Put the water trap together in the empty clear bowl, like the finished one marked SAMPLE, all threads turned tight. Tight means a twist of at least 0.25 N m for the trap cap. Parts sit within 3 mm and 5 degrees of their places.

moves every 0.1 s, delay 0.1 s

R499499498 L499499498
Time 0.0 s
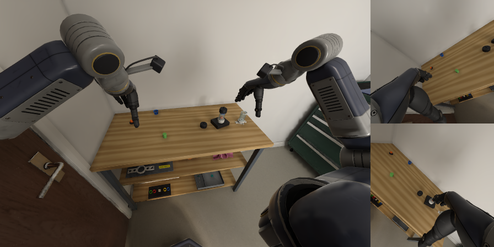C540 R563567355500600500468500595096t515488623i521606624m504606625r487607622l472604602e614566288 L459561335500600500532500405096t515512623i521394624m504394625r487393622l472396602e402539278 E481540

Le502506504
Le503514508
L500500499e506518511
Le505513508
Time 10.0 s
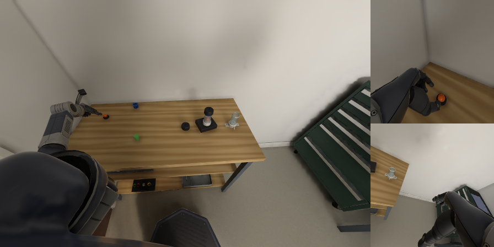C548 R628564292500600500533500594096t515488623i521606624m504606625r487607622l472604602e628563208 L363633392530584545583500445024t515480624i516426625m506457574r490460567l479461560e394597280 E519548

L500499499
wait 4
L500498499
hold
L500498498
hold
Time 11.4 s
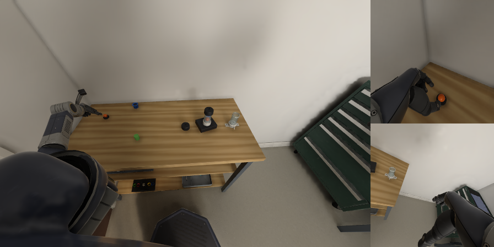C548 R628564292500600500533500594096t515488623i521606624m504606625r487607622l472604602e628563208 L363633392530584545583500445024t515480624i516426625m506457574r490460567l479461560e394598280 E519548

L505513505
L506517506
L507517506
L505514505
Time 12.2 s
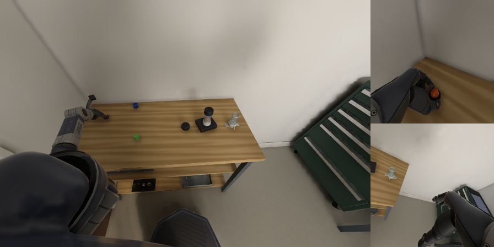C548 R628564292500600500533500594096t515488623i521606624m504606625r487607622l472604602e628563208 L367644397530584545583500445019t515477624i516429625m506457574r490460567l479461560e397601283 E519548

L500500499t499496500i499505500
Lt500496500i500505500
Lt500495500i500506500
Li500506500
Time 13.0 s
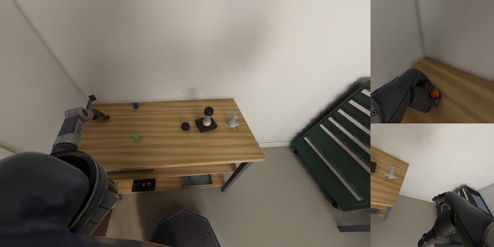C548 R628564292500600500533500594096t515488623i521606624m504606625r487607622l472604602e628563208 L367644397530584545583500445009t515471624i515437626m506457573r490460565l479461559e398601284 E519548

Lt501486496i502513496m500500497r500500497l501500497
Lm500500497r500500497
Lm500500497r500500497l501499498
Lm500500497r500500497l500500498
L500497499
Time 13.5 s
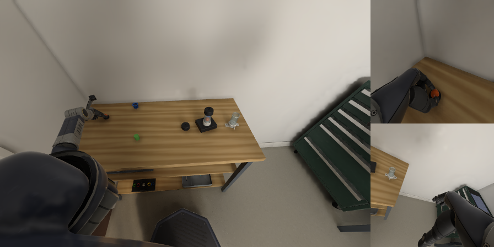C548 R628564292500600500533500594096t515488623i521606624m504606625r487607622l472604602e628563208 L367644397530584545583500445008t515470624i515437625m506457569r490460561l479460555e398601284 E519548

L500493499m500500497r500499497l500500498e496495500
L500484499
L500474499500501500500m500500497l500499498
L500464499499503500500
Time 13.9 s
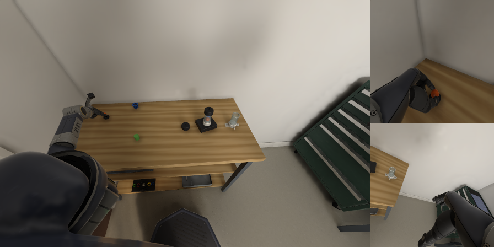C548 R628564292500600500533500594096t515488623i521606624m504606625r487607622l472604602e628563208 L367639397530584545583500445008t515470624i515437625m506456565r490460558l479460553e396599283 E519548

L499455500500505500500t502487496m500499498r500499499
L499450500500505500500e489478502
L501448499500506500500m500499499r499499499l500499499e488474503
L504447499500507500500
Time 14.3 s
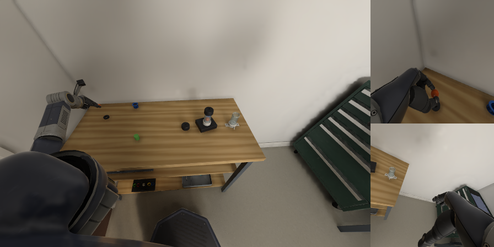C548 R628564292500600500533500594096t515488623i521606624m504606625r487607622l472604602e628563208 L366620397533584543579500439009t515470624i515437625m507456563r490459557l478459552e392592284 E519548

L510449498500507500500
L525461497500507500500t501487497r500498499
L540474496500507500500e497495497
L548487496500506500500e498501495
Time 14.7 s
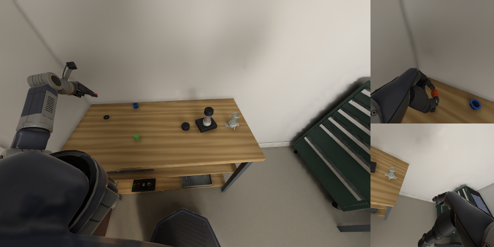C548 R628564292500600500533500594096t515488623i521606624m504606625r487607622l472604602e628563208 L375601396537584539572500431009t515470624i515437625m507455563r490457556l478458551e389584285 E519548

L551496495500505499500e501507497
L552500495500505499500e503509499
L552500495500506500500e503507501
L553500495500506500500e504506504
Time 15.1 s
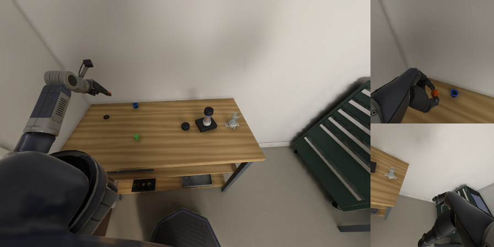C548 R628564292500600500533500594096t515488623i521606624m504606625r487607622l472604602e628563208 L397599394540584536567500426009t515470624i515437625m507455563r490457556l478458551e389586283 E519548

L553499495500506499500e504504506
L552499495500506499500e505503509
L552500495500505500500e506503511
L553499495500505500500e507502514
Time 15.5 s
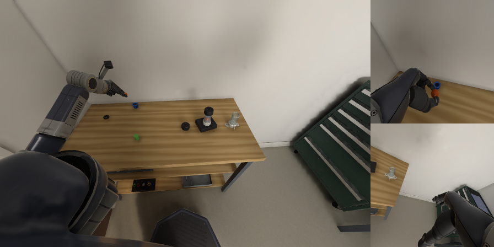C548 R628564292500600500533500594096t515488623i521606624m504606625r487607622l472604602e628563208 L420599392543584532560500420009t515470624i515437625m507455563r490457556l478458551e391588285 E519548

L552499495500506500500e508501516
L552499495500506500500e509500518
L552499495500506499500e511499520
L552499495500506499500e512498521
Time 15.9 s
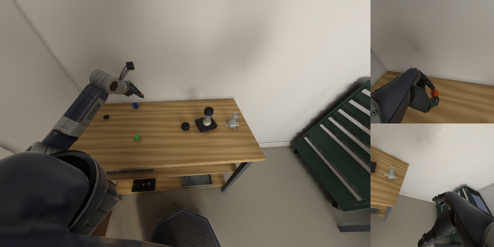C548 R628564292500600500533500594096t515488623i521606624m504606625r487607622l472604602e628563208 L443599390545584529554500416009t515470624i515437625m507455563r490457556l478458551e394589291 E519548

L552500495500505500500e514498523
L552499495500505500500e517497525
L552499495500506500500e519497526
L552500495500505500500e521496526
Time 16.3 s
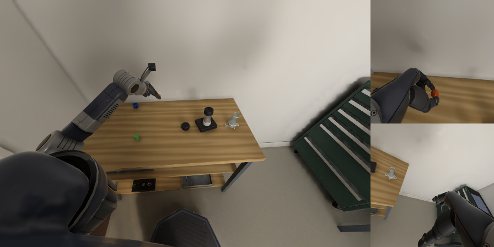C548 R628564292500600500533500594096t515488623i521606624m504606625r487607622l472604602e628563208 L467599388548584525547500411009t515470624i515437625m507455563r490457556l478458551e400588301 E519548

L552500495500505500500e523496526
L552499495500505499500e525495526
L551499495500505499500e527495525
L551499495500506500500e530494524
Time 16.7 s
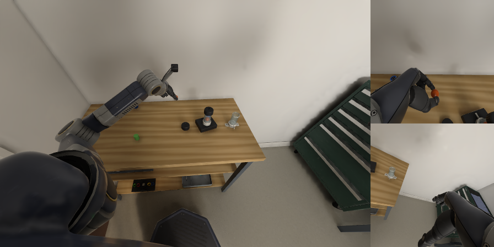C548 R628564292500600500533500594096t515488623i521606624m504606625r487607622l472604602e628562208 L490599386550584521540499408009t515470624i515437625m507455563r490457556l478458551e410586312 E519548

L552499495500506500500e533494523
L552500495500505500500e534495521
L551499495501505500500e536494519
L551499495501505500500e537493517
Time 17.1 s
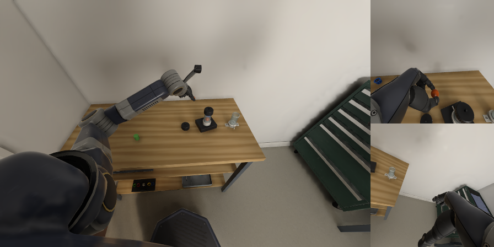C548 R628564292500600500533500594096t515488623i521606624m504606625r487607622l472604602e627563208 L513599384551584517532499405009t515470624i515437625m507455563r490457556l478458551e424583322 E519548

L551499495500505499500e539493515
L551499495500505499500e541492513
L551499495501505499500e541492510
L551499495501505500500e542493507
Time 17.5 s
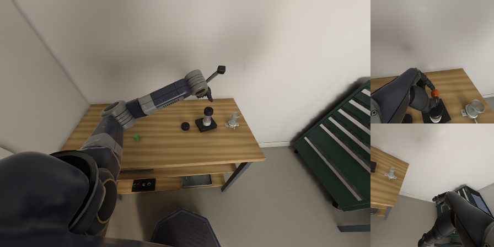C548 R628564292500600500533500594096t515488623i521606624m504606625r487607622l472604602e627563208 L536599382553584513524499403009t515470624i515437625m507455563r490457556l478458551e440580329 E519548

L551499495500506500500e543492505
L551503495500506499500e543493502
L547509495500506499500
L535522497501509499500
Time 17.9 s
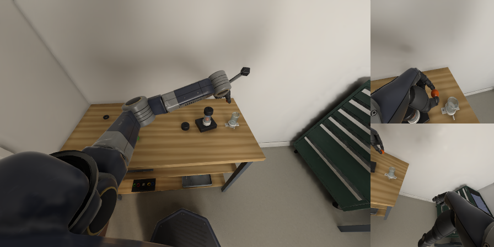C548 R628564292500600500533500594096t515488623i521606624m504606625r487607622l472604602e627563208 L559600380553584508516499401009t515470624i515437625m507455563r490457556l478458551e459576331 E519548

L520536498501511500500
L507537500500509500500
L500531500500507499500e496513497
L497519500500505499500
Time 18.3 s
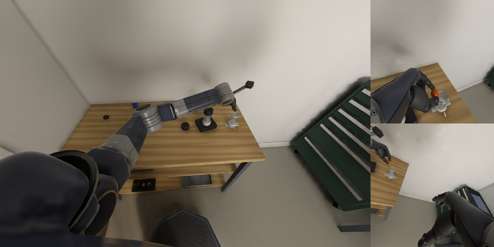C548 R628564292500600500533500594096t515488623i521606624m504606625r487607622l472604602e627563208 L568614379554584500502499400009t515470624i515437625m507455563r490457556l478458551e466582329 E519548

L497509500
hold
hold
hold
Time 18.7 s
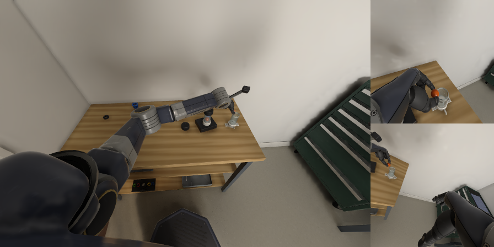C548 R628564292500600500533500594096t515488623i521606624m504606625r487607622l472604602e627563208 L568618379554584499499499400009t515470624i515437625m507455563r490457556l478458551e464584329 E519548

hold
hold
hold
L498500499
L497500499
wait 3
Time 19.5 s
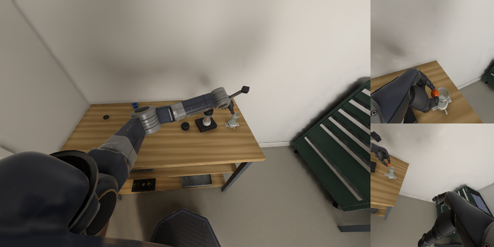C548 R628564292500600500533500594096t515488623i521606624m504606625r487607622l472604602e627563208 L567618379554584499499499400009t515470624i515437625m507455563r490457556l478458551e464584328 E519548

L501499499
L505499500
L511500501
L515502502
L513505501
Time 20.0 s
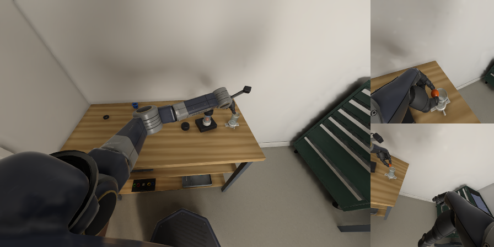C548 R628564292500600500533500594096t515488623i521606624m504606625r487607622l472604602e627563208 L570618380554584499499499400009t515470624i515437625m507455563r490457556l478458551e467584328 E519548

L507507500
L501506500
L499504500
hold
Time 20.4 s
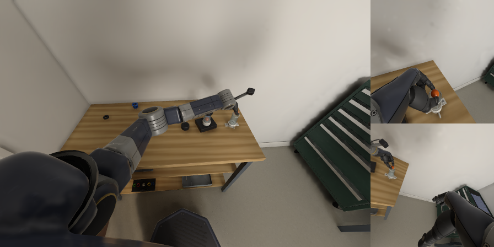C548 R628564292500600500533500594096t515488623i521606624m504606625r487607622l472604602e627563208 L574621380554584499499499400009t515470624i515437625m507455563r490457556l478458551e471584327 E519548

hold
hold
Lt501493498i501507498
L498498499t499500500i500501500
L498497499t500502500i500498500
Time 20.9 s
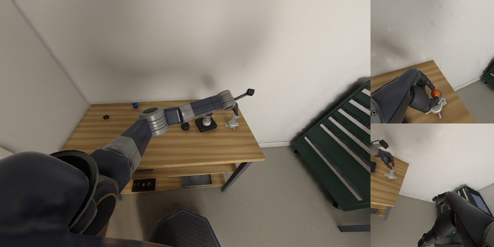C548 R628564292500600500533500594096t515488623i521606624m504606625r487607622l472604602e627563208 L574622380554584499499499400009t515471624i515437625m507455563r490457556l478458551e471584327 E519548

L498494499t500501500i500499500
L495485500t500501500i500499500
L488477502500498500500t500502500i500498500
L475473505500496500500t500510500i500489500m500500502r500501502l500501501e482488507
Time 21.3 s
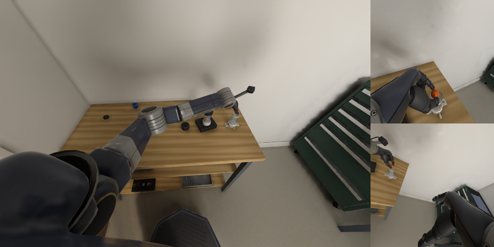C548 R628564292500600500533500594096t515488623i521606624m504606625r487607622l472604602e627563208 L573617380554584499499499400012t515473625i515435626m507455563r490457556l478458551e470583327 E519548

L463472507500495500500t501516500i500483500m500501507r500502506l501502505
L456471508500494500500m500502508r500502504l500501504
L455471508500493500500t500508500m500501507r500501506l500501503
L455473509500493500500m500500505r500501505l501502503e470493502
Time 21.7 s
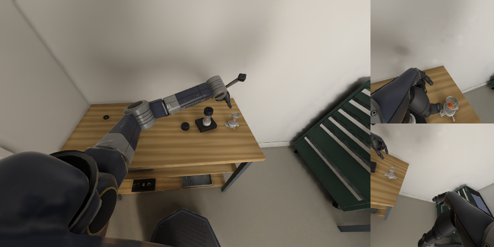C548 R628564292500600500533500594096t515488623i521606624m504606625r487607622l472604602e627563208 L557605384554584504508500400034t515487625i515419626m507457570r490459560l478460555e459580330 E519548

L454475509500494500500r500501505e469491501
L451480510500494500500r500500502l501501502e468494499
L449486510500493500500r500500501l500500501e467498496
L448491510500492500500l500499501e469501494
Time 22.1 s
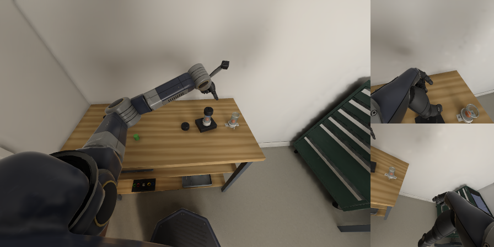C548 R628564292500600500533500594096t515488623i521606624m504606625r487607622l472604602e627563208 L537596389554584510518500402037t515489625i515418626m507457574r490460565l479462558e445577330 E519548

L448496511500492500500e470503492
L448503511499492500500l500499501e469506489
L448507510499492501500e471509487
L449511510500492501500e472511485
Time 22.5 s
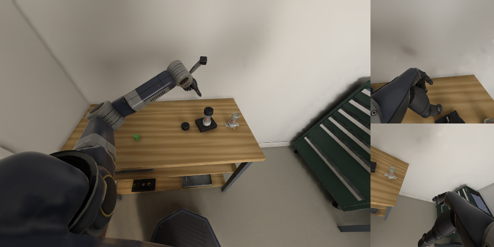C548 R628564292500600500533500594096t515488623i521606624m504606625r487607622l472604602e627563208 L514595394552584516530500405037t515489625i515418626m507457574r490460566l479461559e431579327 E519548

L450514510500493500500e473511484
L451515510500493500500e475511483
L450515510500492500500e478510483
L450515510500492500500e480511482
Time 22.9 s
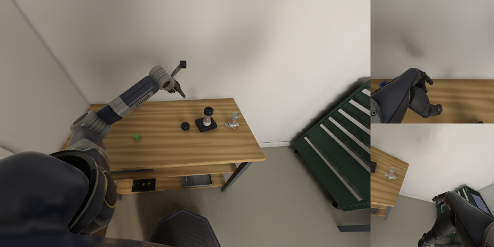C548 R628564292500600500533500594096t515488623i521606624m504606625r487607622l472604602e627563208 L493601399550584522541500409037t515489625i515418626m507457574r490460566l479461559e419583319 E519548

L450516510500492500500e482511482
L451516510500493500500e484509483
L451516510500493501500e486508484
L451515510500492500500e488508485
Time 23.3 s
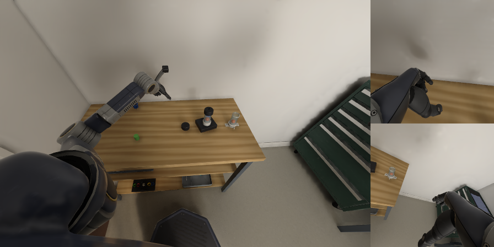C548 R628564292500600500533500594096t515488623i521606624m504606625r487607622l472604602e628563208 L471609404547584527551499414037t515489625i515418626m507457574r490460566l479461559e410588311 E519548

L451515510500492500500e489507485
L451515509501492500500e490506486
L450515509501492500500e492505488
L450515510500492500500e494504491
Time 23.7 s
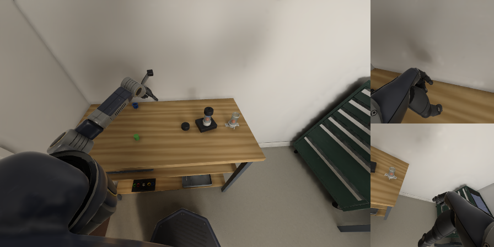C548 R628564292500600500533500594096t515488623i521606624m504606625r487607622l472604602e628563208 L449616409543584533561500421037t515489625i515418626m507457574r490460566l479461559e405591305 E519548

L451515510500493500500e496503493
L451515510500493501500e497502495
L452515510500492501500e498500497
L453514509501492500500e499500499
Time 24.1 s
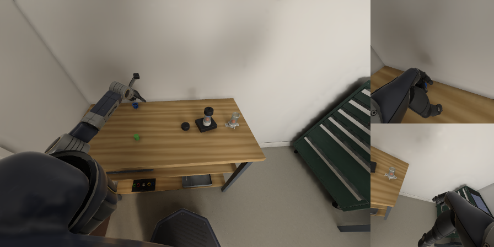C548 R628564292500600500533500594096t515488623i521606624m504606625r487607622l472604602e628563208 L427623414539584537569500428037t515489625i515418626m507457574r490460566l479461559e403592301 E519548

L454513509501493500500e500499501
L462512507500494500500e501498503
L472508506500495500500
L483504503
